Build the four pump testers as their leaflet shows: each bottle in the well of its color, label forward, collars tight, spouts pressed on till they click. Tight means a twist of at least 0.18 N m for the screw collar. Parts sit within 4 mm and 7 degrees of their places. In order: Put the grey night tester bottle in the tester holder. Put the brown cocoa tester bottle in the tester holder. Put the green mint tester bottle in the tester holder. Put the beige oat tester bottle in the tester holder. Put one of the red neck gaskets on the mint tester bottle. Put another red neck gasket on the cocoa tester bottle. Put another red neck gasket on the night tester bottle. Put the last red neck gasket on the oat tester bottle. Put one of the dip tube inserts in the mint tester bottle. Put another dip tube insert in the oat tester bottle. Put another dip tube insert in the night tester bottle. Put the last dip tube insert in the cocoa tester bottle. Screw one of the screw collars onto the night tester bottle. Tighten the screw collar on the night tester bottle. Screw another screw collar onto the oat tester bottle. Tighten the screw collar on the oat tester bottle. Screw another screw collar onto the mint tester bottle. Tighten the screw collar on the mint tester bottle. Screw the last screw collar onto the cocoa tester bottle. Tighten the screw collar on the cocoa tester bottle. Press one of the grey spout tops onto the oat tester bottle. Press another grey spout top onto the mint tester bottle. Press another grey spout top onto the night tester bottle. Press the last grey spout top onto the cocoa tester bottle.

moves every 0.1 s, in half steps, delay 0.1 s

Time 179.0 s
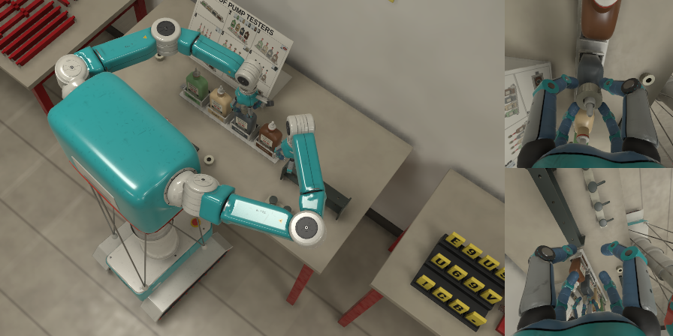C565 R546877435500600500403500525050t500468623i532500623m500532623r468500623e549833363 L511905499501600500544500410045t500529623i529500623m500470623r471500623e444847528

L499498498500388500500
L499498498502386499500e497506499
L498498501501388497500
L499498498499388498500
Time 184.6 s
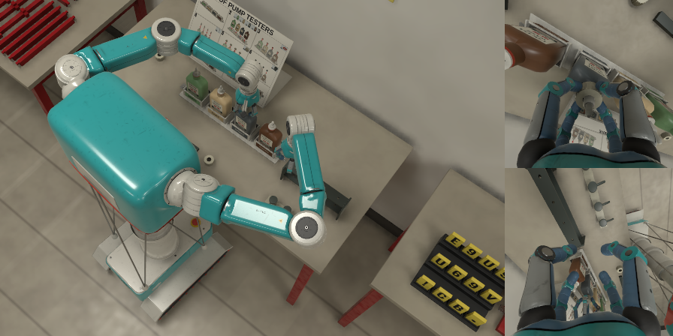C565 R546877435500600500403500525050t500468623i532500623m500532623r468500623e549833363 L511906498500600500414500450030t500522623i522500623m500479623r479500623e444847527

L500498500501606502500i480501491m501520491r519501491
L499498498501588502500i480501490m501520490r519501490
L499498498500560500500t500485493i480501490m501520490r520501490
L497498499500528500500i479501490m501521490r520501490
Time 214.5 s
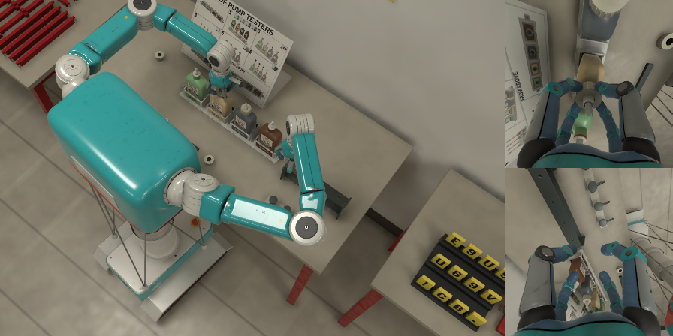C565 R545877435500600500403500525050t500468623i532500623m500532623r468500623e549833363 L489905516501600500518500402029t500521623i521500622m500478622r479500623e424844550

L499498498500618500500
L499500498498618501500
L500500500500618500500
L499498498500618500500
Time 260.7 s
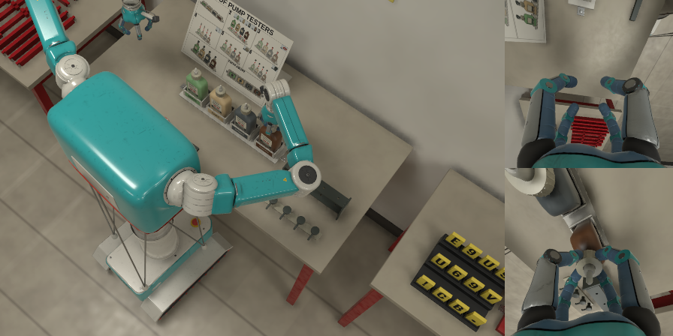C565 R533907481501600499584499447029t500479622i521500622m500522623r478500622e551863413 L415876558500600500529500404050t500531623i531500623m500468623r468500623e343822555

R499498498500578500500
R500498500502544499500
hold
R499498498500502500500
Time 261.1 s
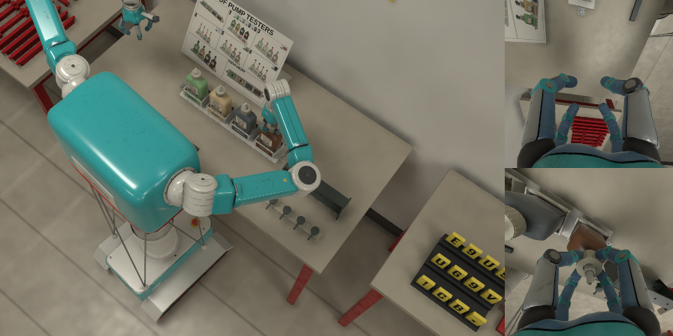C565 R533907482501600499560499420029t500479622i521500622m500522623r478500622e550864413 L415876558500600500529500404050t500531623i531500623m500468623r468500623e343822555

hold
hold
R499498498500498500500t500510496i485501494m500484493r515501494
R499496498500492500500t500503499i495500498m500494498r505500498
R499496498500482500500t500499500i501500500m500501500r499500500
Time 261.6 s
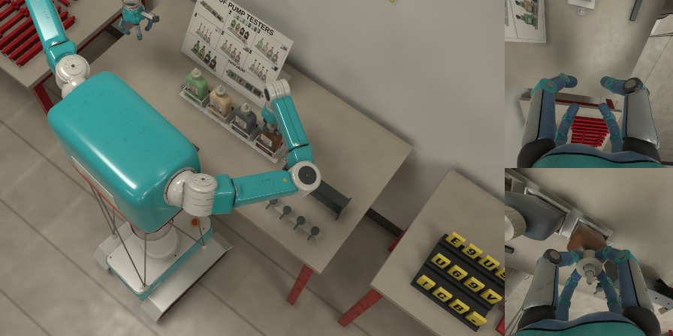C565 R533907481500600499561499420030t500479623i521500622m500522623r478500622e550864413 L415876558500600500529500404050t500531623i531500623m500468623r468500623e343822555

R499496498500468500500t500498500i502500500m500502500r498500500
R499498498500444500500t500497500i503500500m500503500r497500500
R499498498502422499500t500496500i504500500m500504500r496500500
R500496500502404499500t500495500i505500500m500504500r495500500
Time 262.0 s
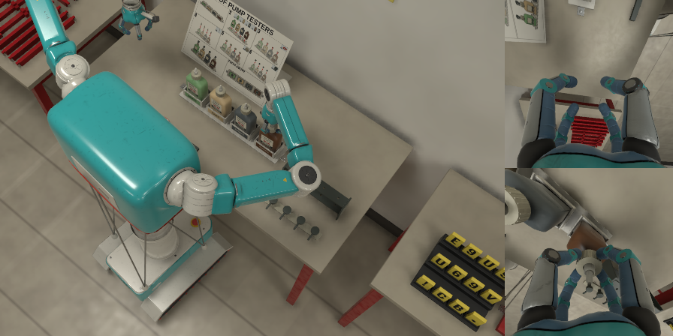C565 R533907481500600499578499437034t500477623i524500623m500524623r476500623e551863413 L415876558500600500529500404050t500531623i531500623m500468623r468500623e343822555

R500496500500394500500e504480500
R499498498499390498500m500502500
R499498498499388498500t500499500
R497496499500388500500t500499500m500501500
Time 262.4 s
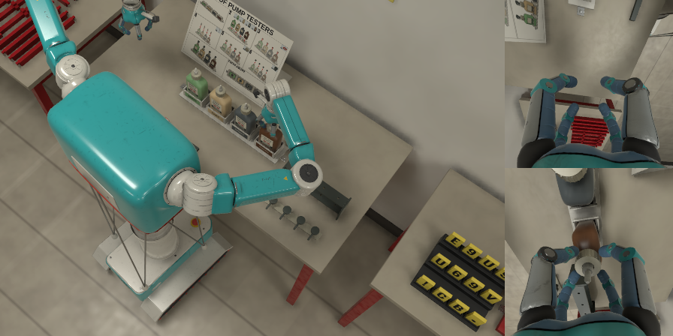C565 R533907481501600499598499518043t500472623i528500623m500528623r471500623e552860412 L415877558499600500529500404050t500531623i531500623m500468623r468500623e343822555

R499496498500388500500
R499498498500386500500
R499498498500386500500
R498496501500388500500
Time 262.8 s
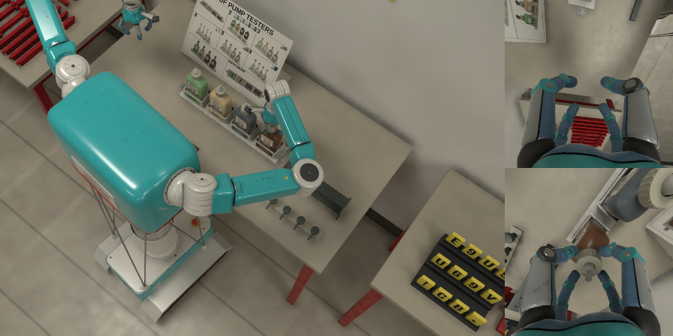C565 R533907481501600500552500585045t500471623i529500623m500529623r471500623e552858411 L415876558500600500529500404050t500531623i531500623m500468623r468500623e343822555

R498496501500388500500
R499498498500388500500e503486497
R499498498502388499500
R499496498501388497500
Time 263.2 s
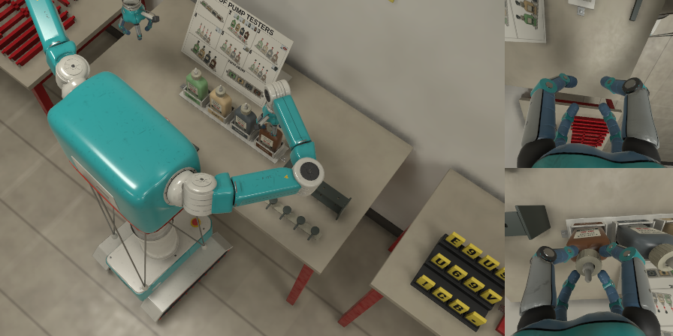C565 R533906481500600500472500596045t500471623i529500623m500529623r471500623e552856411 L415876558500600500529500404050t500531623i531500623m500468623r468500623e343822555

R499496498499388498500
R498496501500386500500
R498498501500388500500
R499498498500388500500
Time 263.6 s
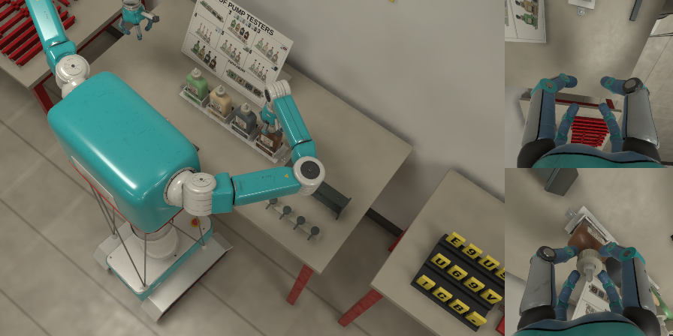C565 R533906481500600500416500554045t500471623i529500623m500529623r471500623e553855411 L415876558500600500529500404050t500531623i531500623m500468623r468500623e343822555

R499498498500388500500
R499498498501388497500
R499498498501386497500e501488502
R499496498500388500500
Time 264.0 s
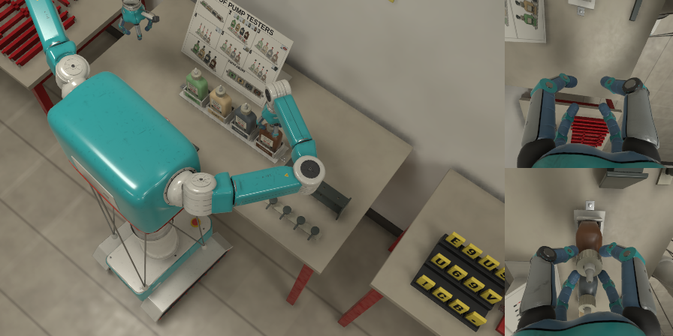C565 R533907481500600500407500464045t500471623i529500623m500529623r471500623e553853412 L415876558499600500529500404050t500531623i531500623m500468623r468500623e343822555

R500496500500388500500
R498498501500388500500
R497498499500392500500
R497498499500406500500
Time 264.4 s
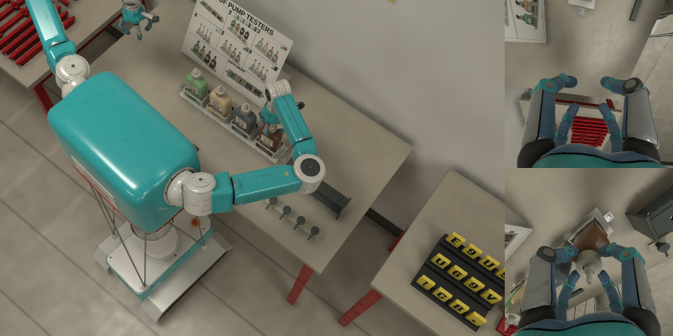C565 R533906481499600499463499407045t500471623i529500623m500529623r471500623e553852412 L415876558499600500529500404050t500531623i531500623m500468623r468500623e343822555

R499496498502426499500
R499496498502458499500
hold
R500498500500498500500
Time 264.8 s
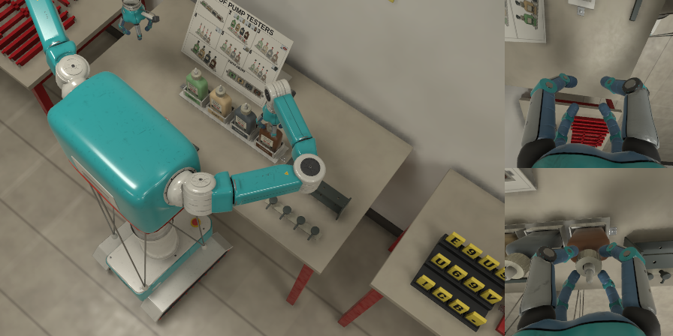C565 R533906481500600499507499400045t500471623i529500623m500529623r471500623e553852412 L415876558499600500529500404050t500531623i531500623m500468623r468500623e343822555

hold
hold
Rt500504500i497500500m500496500r503500500
Ri496500500m500495500r504500500
Rt500505500i496500500m500495500
